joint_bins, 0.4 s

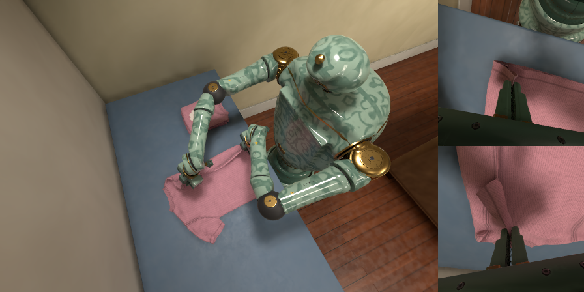R joints 95 5 -98 62 100 -88 69, 626 -19 84, 27 -3 -96, -30 95 -11, 4. L joints 87 4 -102 116 91 -87 143, 300 -85 50, 2 -22 -97, -4 97 -22, 3. Torso joints 272. Base. Camera 584 297 971, -16 -43 -89, -92 39 -2

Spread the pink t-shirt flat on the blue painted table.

115 112 124 108 115 140 114 15 115 139 126 133 110 131 122 14 128 128 128 128
